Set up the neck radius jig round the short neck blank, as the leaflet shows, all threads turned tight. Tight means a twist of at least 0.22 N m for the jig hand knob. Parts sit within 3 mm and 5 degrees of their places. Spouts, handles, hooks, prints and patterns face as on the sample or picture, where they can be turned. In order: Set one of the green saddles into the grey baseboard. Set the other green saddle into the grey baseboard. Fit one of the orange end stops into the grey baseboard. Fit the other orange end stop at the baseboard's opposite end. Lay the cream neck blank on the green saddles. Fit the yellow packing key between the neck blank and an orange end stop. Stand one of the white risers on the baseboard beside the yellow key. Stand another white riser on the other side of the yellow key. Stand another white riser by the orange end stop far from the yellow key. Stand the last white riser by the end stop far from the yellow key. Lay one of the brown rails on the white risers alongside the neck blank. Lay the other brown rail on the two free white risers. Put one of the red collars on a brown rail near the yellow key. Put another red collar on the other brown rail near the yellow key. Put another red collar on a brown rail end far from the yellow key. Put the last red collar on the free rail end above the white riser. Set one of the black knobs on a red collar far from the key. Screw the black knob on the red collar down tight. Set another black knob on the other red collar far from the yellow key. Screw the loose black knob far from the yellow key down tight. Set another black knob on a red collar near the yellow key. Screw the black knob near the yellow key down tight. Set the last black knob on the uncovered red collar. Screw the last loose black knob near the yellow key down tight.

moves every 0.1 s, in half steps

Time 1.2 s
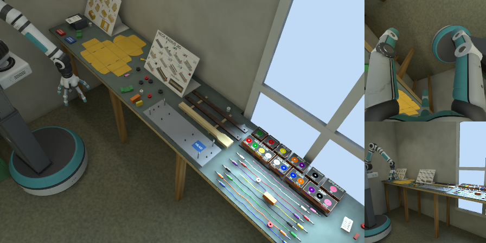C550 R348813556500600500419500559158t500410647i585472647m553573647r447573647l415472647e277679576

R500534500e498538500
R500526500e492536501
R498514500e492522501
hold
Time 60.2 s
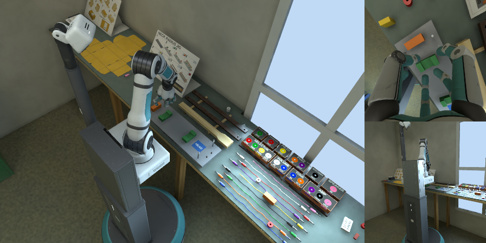C550 R486822552487598516575520437042t500469647i548485647m516523647r484523647l452484647e471686478

R586496438501482496500
R586500438501480494500
R584500438499480494500
R584498438499480494500
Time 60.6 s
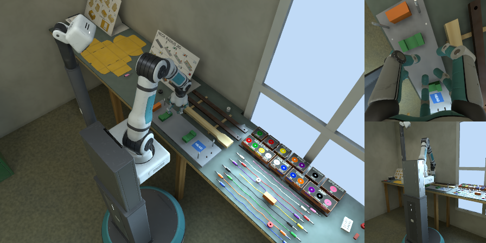C550 R505822538488598514584518449042t500469647i548485647m516523647r484523647l452484647e476684472

R586498438499478494500
R586500438499476494500
R586500438499476494500
R584498434499476492500
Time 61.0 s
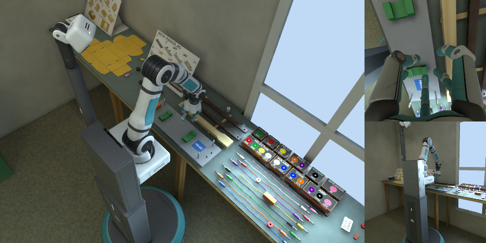C550 R522822526489599512592515463042t500469647i548485647m516523647r484523647l452484647e482685468

R581498430499476492500
R577500429499474494500
R576500427499474494500
R573498424499474494500
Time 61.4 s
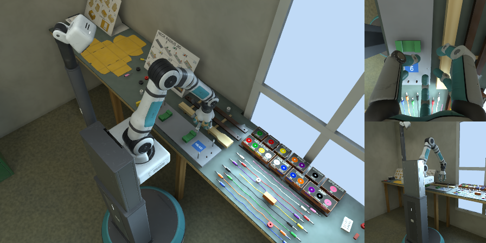C550 R542822509491599510598510485042t500469647i548485647m516523647r484523647l452484647e489685464

R571498422499474494500
R571498422499472494500
R571500422499472494500
R569500420497474494500
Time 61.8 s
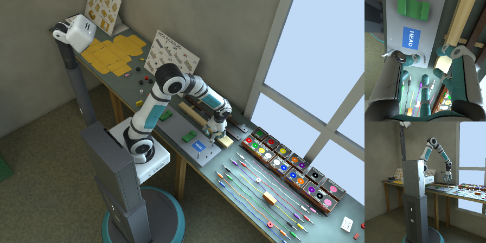C550 R558822491493599508600507506042t500469647i548485647m516523647r484523647l452484647e495687459

R569498420497474494500
R569498422497474494500
R569498422497474494500
R569500422497474494500
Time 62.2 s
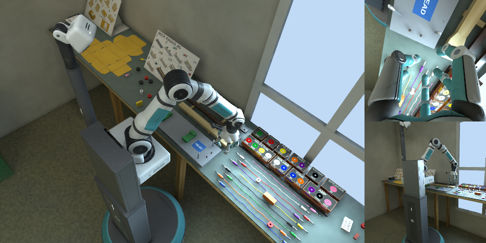C550 R574822474495600505597503526042t500469647i548485647m516523647r484523647l452484647e502690454

R569498422499476494500
R569498422497476496500
R569498422497476496500
R569500422497478496500
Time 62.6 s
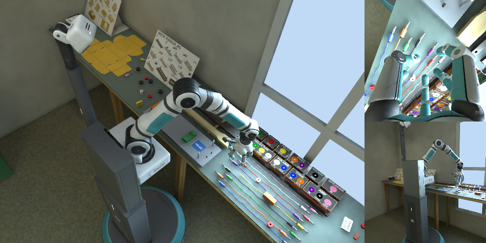C550 R587822458496600504591502541042t500469647i548485647m516523647r484523647l452484647e511695448

R569498422497478496500
R569498422497480496500
R569498422497480496500
R567498423497482496500
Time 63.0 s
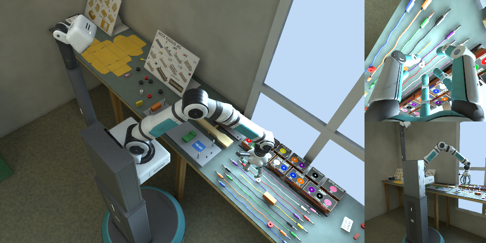C550 R605822439498600502582501557042t500469647i548485647m516523647r484523647l452484647e520702441

R567498423497484496500
R568500425497484496500
R568504425497486496500
R566518427500490498500
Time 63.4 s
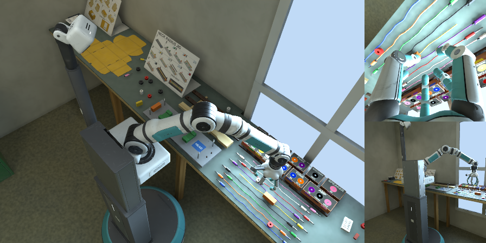C550 R621823421499600500575500566042t500469647i548485647m516523647r484523647l452484647e529713434

R559536432500494498500
R544560449
R528572466
R513562483
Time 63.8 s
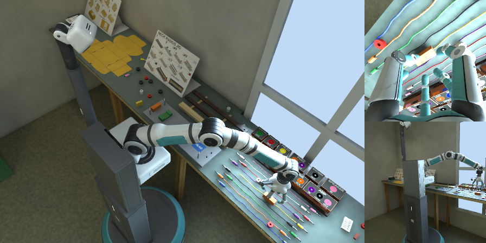C550 R630835412499600501574500568042t500469647i548485647m516523647r484523647l452484647e539730428

R503542495
R498520500
hold
R496498501
hold
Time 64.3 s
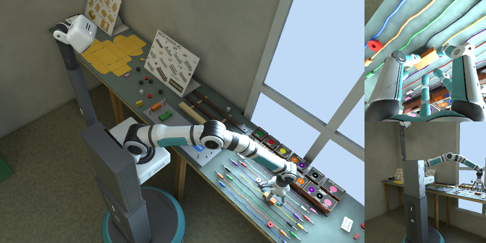C550 R630841411500600500574500567042t500469647i548485647m516523647r484523647l452484647e540734427

hold
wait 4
R494498503
hold
R496496501
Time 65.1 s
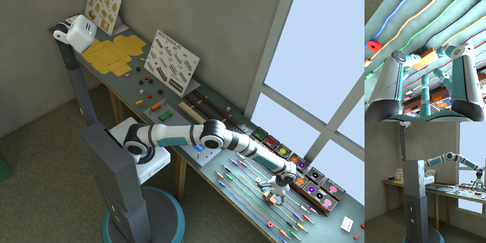C550 R630841411500600500574500567042t500469647i548485647m516523647r484523647l452484647e540733428

hold
hold
R496510503
R499524504500502500500
R498532502
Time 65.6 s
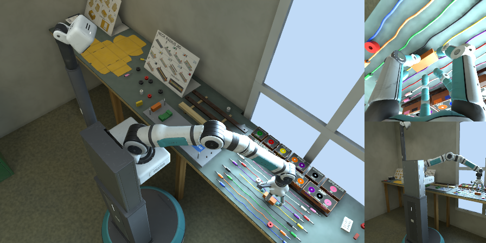C550 R630844412500600500574500567042t500469647i548485647m516523647r484523647l452484647e541735428

R498534500
R498528500
R498522500
R496510501
